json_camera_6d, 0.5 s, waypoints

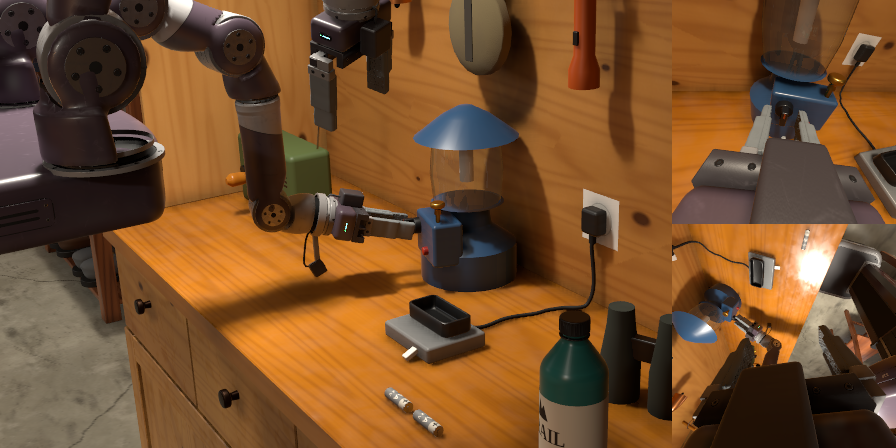R 20 -151 1266, 2 78 63, -62 50 -60, 94. L 110 3 1714, 96 13 25, 20 31 -93, 36. Camera 1538, -6 -94 -33
{"right": {"position": [0.020, -0.151, 1.266], "rotation": [0.783, 0.380, -0.493, -0.622, 0.503, -0.600], "gripper": 0.094}, "left": {"position": [0.110, 0.003, 1.714], "rotation": [0.196, -0.941, -0.276, 0.196, 0.313, -0.929], "gripper": 0.036}}

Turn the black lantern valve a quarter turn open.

{"right": {"position": [0.020, -0.152, 1.266], "rotation": [0.783, 0.379, -0.493, -0.621, 0.505, -0.599], "gripper": 0.094}, "left": {"position": [0.109, 0.004, 1.713], "rotation": [0.200, -0.940, -0.274, 0.188, 0.312, -0.931], "gripper": 0.000}}
